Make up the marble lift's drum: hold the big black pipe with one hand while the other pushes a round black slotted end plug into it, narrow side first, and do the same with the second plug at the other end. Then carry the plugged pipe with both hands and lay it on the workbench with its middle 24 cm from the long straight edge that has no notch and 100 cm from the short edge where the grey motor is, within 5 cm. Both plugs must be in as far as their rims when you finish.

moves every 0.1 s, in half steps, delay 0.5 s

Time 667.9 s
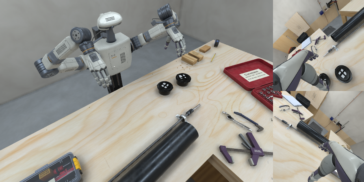C545 R445615390500600500559500419096t515488623i521606624m504606625r487607622l472604602e361611413 L543616448500600500441500581096t515512623i521394624m504394625r487393622l472396602e557606536

hold
Rt500499499i500502499
Rt500492497i500509496m500505498r500503499
Rt498485492i500517490m500512493r500509495l499505497
Rt499480487i500522484m500520486r500516490l499511492
Rt500483487i500518486m500515488r500517488l498518484
Rt500490491i500510490m500510491l499514487
Rt501496495i500505495m500507495r500507493
Rr500506495l499505494
Rm500503498r500504496
Lt500501499i500498499
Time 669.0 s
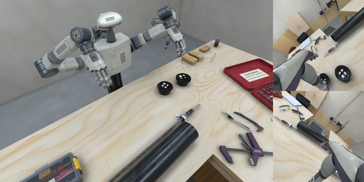C545 R445615390500600500559500419096t514474616i521620618m504618619r487615617l471609599e361611413 L543616448500600500441500581096t515512623i521394624m504394625r487393622l472396602e557606536

Lt500508497i500491496m500495498r500498499
Lt499515492i500484491m500490494r500492495l499495497
Lt501520487i500478485m500481487r500485490l499489492
Lt502517486m500481486r500483488l498482484
Lt500510490i500489489l499486487
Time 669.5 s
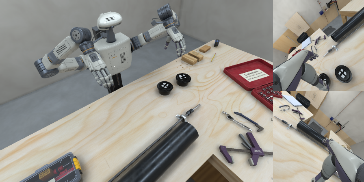C545 R445615390500600500559500419096t515464607i521630607m504631609r487630605l469625584e361611413 L543616448500600500441500581096t515512623i521394624m504394625r487393622l472396602e557606536

Li500495494m500493494r500492494
Lt499501498r500494495l499496495
hold
Ll499498497 B500495501
B500483503
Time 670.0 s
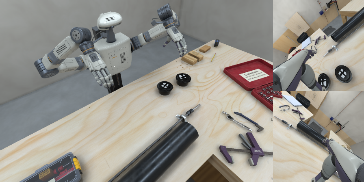C545 R445615390500600500559500419096t515464606i521630607m504631608r487631604l469625583e361611413 L543616448500600500441500581096t516531612i521375613m504376614r487380613l471385594e557606536

B500467506
B500453508
B499445509
B499444509
B499451508
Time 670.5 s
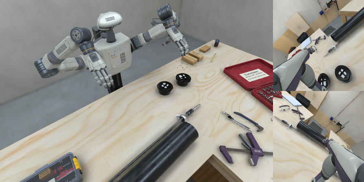C545 R445615390500600500559500419096t515464606i521630607m504631608r487631604l469625583e360611413 L543616448500600500441500581096t515536606i521370607m504369608r487370605l470377586e557606536

B499464506
B499480504
hold
hold
hold
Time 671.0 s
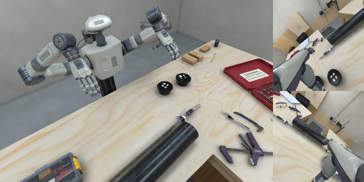C545 R429615376500600500561500421096t515464606i521630607m504631608r487631604l469625583e344611397 L525615437500600500439500579096t515536606i521370607m504369608r487369605l470377586e537606526

hold
hold
hold
hold
hold
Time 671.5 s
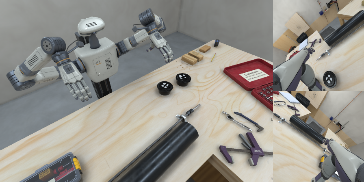C545 R423615371500600500562500421096t515464606i521630607m504631608r487631604l469625583e337611391 L518615433500600500438500578096t515536606i521370607m504369608r487369605l470377586e529606521

hold
R502502500502500498500
R508506502506502496500
R518512505512504493500
R527516510519506489500
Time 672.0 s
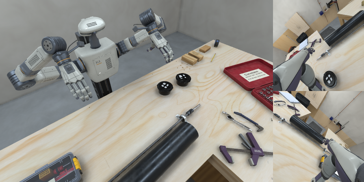C545 R423615371500600500562500421096t515464606i521630607m504631608r487631604l469625583e338611391 L518615433500600500438500578096t515536606i521370607m504369608r487369605l470377586e529606522

R537522512527508486500
R545526515535510482500
R553528519543514478500
R557530523551518477500
R563530526560522475500
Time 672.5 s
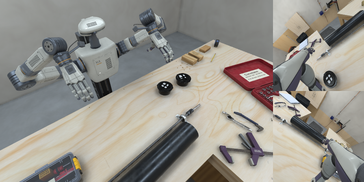C545 R425616372503600505561502421096t515464606i521630607m504631608r487631604l469625583e338611390 L518615433500600500438500578096t515536606i521370607m504369608r487369605l470377586e529606522

R567528526570526476500
R571524524577532478500
R573520518585536481500
R575512512595542481500
R582494505603544482500
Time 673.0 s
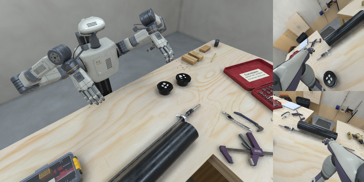C545 R438622378521591536554520418096t515464606i521630607m504631608r487631604l469625583e342615387 L518616433500600500438500578096t515536606i521370607m504369608r487369605l470377586e529606522

R595462493611548478500
R604432474620550475500
R601418448630552473500
R593422419640550474500
R578440392645546478500
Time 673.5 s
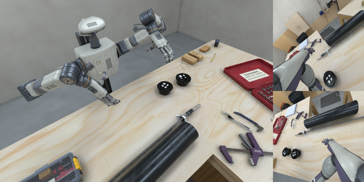C545 R458626385552542575539567436096t515464606i521630607m504631608r487631604l469625583e348624381 L518616433500600500438500578096t515536606i521370607m504369608r487369605l470377586e529606522

R568462372651542481500
R556482363647538478500
R546492364640536476500
R535500374628534473500
R527514385622532473500
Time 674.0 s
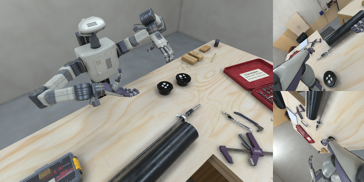C545 R484607374580455539544589514096t515464606i521630607m504631608r487631604l469625583e360634377 L519616433500600500438500578096t515536606i521370607m504369608r487369605l470377586e529606522

R522538397616530473500
R519560409614530473500
R516578425608528474500
R513588443604526476500e547518511
R512594461597526478500e543514513
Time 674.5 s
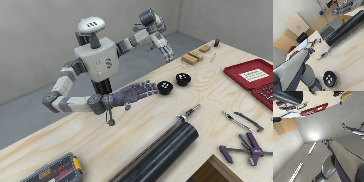C545 R498602337566453441571513570096t515464606i521630607m504631608r487631604l469625583e375642376 L518616433500600500438500578096t515536606i521370607m504369608r487369605l470377586e529606522

R511598477591528479500e541514512
R511596491581526483500e539516512
R508590502573524486500e533516512
R507586510567522488500e527514512
R507576516559520491500e527512512
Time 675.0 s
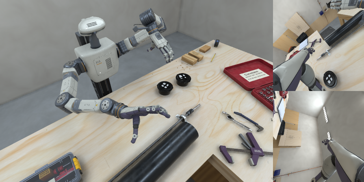C545 R502621313543522412578442524096t515464606i521630607m504631608r487631604l469625583e389647378 L519616433500600500438500578096t515536606i521370607m504369608r487369605l470377586e529606522

R505564516548518495500e523510511
R505552518538514496500e520504507
R503538514528512498500
R501526512520508499500
R500514506510504499500
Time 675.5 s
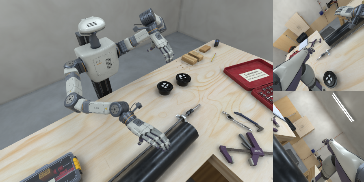C545 R504648312533573440566437459096t515464606i521630607m504631608r487631604l469625583e398651381 L519616433500600500438500578096t515536606i521370607m504369608r487369605l470377586e529606522

hold
hold
R500498500
hold
Rt500505505i500493505m500491507r500492507l502493508 L500502496t500495505i500508507m500508507r500508507l502505506
